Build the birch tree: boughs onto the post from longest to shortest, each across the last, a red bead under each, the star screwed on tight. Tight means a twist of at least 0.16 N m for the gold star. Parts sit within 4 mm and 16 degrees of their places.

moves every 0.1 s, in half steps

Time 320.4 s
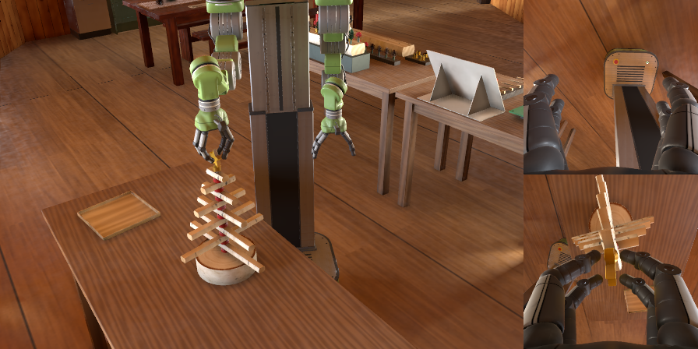C529 R456675609500600500413500451023t519480647i518519647m482519647r482481647e460639681 L558732714500600500400500496126t518574647i518426647m482426647r482574647e566688789

R501464503500488500500e500462500 Le499502497
R501478503500466500500
R501494503500436500500
R501498503500412500500
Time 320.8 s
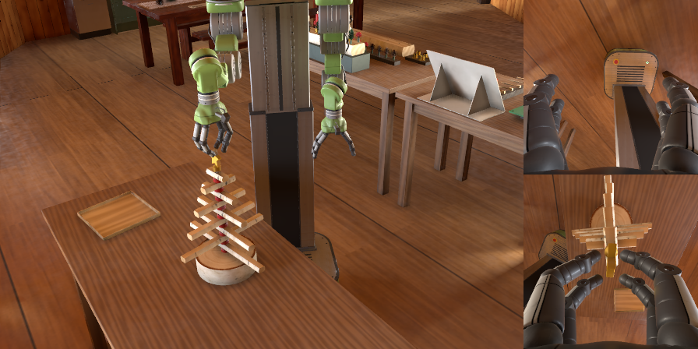C529 R456670609500600500427500432023t519480647i518520647m482519647r482481647e460633682 L558732714500600500400500497126t518574647i518426647m482426647r482574647e566688789

R501500503500398500500
R501498503498392499500
R500498504500390500500
R500498504500392500500
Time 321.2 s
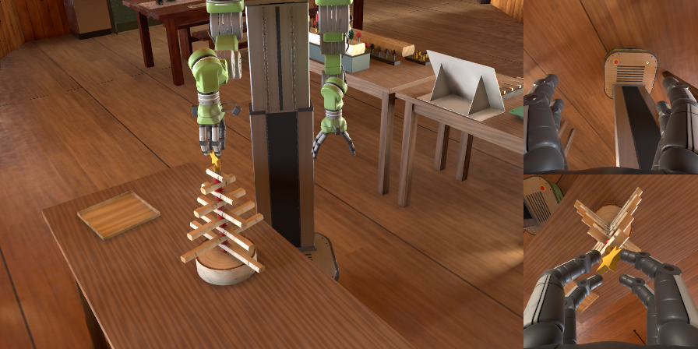C529 R456671609500600500493500400023t519480647i518520647m482519647r482481647e460630683 L558732714500600500400500497126t518574647i518426647m482426647r482574647e566688789

R501498503500392500500e500490500
R499498502500392500500
R501498503500392500500e499496497
R501498503500392500500e499500497 Le500496500
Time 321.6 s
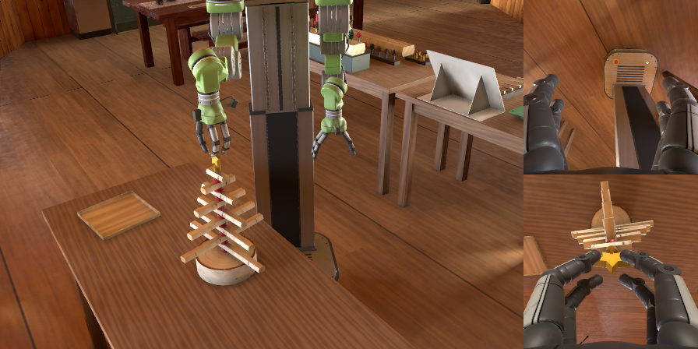C529 R456670609500600500565500424023t519480647i518520647m482519647r482481647e460628683 L558732714500600500400500497126t518574647i518426647m482426647r482574647e566688789

R501498503500390500500e499506497
R501498503500390500500e499506497
R500500504500392500500
R500498504500392500500e500496500
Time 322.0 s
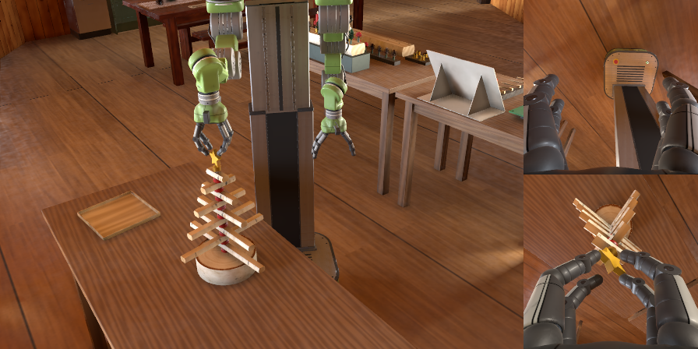C529 R456671609500600500600500491023t519480647i518520647m482519647r482481647e460628683 L558732714500600500400500496126t518574647i518426647m482426647r482574647e566688789

R501498503500390500500e499500497
R499498502500392500500e500504496
R501498503500404500500
R501498503500426500500e500498500
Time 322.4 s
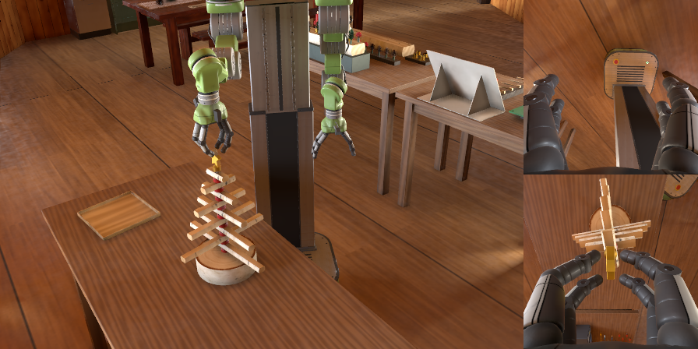C529 R456671609500600500579500561023t519480647i518520647m482519647r482481647e460628683 L558732714500600500400500497126t518574647i518426647m482426647r482574647e566688789

R501506503500452500500
R501518503
R501526503500494500500
R501522503
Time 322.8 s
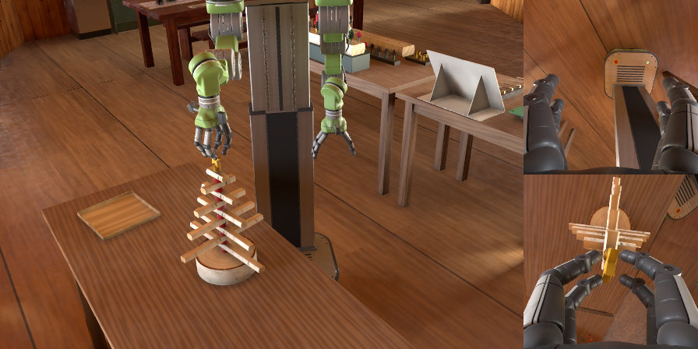C529 R456674609500600500564500577023t519480647i518520647m482519647r482480647e460630683 L558732714500600500400500497126t518574647i518426647m482426647r482574647e566688789

R501514503
R501506503
hold
hold
Rt500503500i500497500m500497500
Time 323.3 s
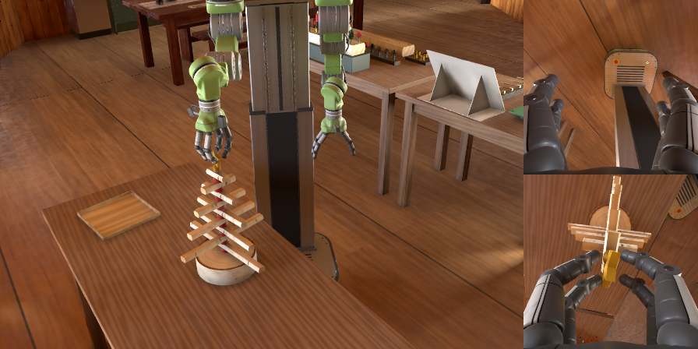C529 R456676609500600500564500577023t519481647i518520647m482519647r482480647e460632683 L558732714500600500400500497126t518574647i518426647m482426647r482574647e566688789

Rt500506500i500495500m500495500
Rm500495500
Rt500506500i500500499m500494500
Rt500506500i500501500m500494500
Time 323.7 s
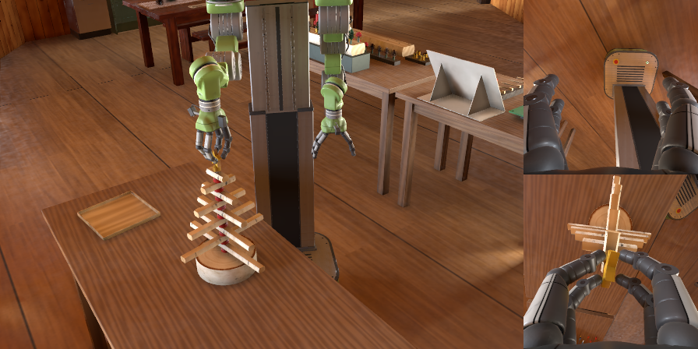C529 R456676609500600500564500577014t519488647i518518647m482513647r482480647e460632683 L558732714500600500400500497126t518574647i518426647m482426647r482574647e566688789

Rt500506500m500494500
Rt500506500m500494500
Rt500505500m500494500
Rt500505498i500492498m500493497r500507498
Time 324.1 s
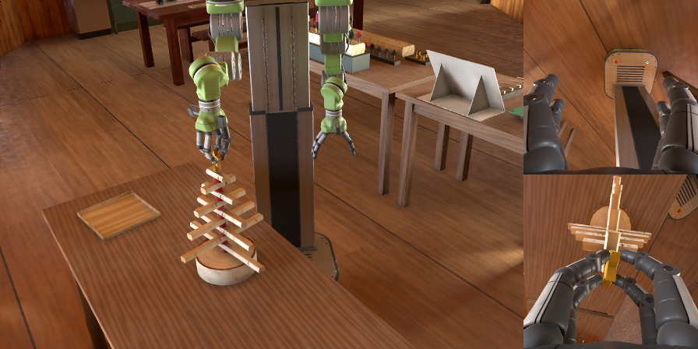C529 R456676609500600500564500577011t519493648i518519647m482507648r482480647e460632683 L558732714500600500400500497126t518574647i518426647m482426647r482574647e566688789

Rt499512493i500480492m500483490r500519493
Rt499519488i500470485m500473482r500529486
Rt500521487i500469484m500472482r500531485
R501496503498504499500t500520488i500470485m500473483r500529486
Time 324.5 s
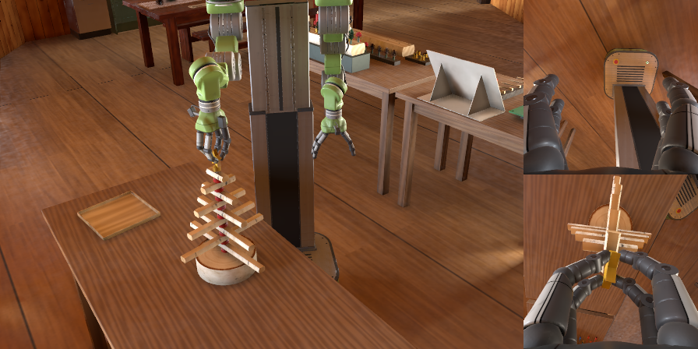C529 R456676609500600500564500577006t519494646i518516646m482506646r482483646e460632683 L558732714500600500400500497126t518574647i518426647m482426647r482574647e566688789

R500496504498524499500
R500496504500548500500
R501496503502576501500i500471485
R501496503500596500500t500521487i500470484m500471481r500529485
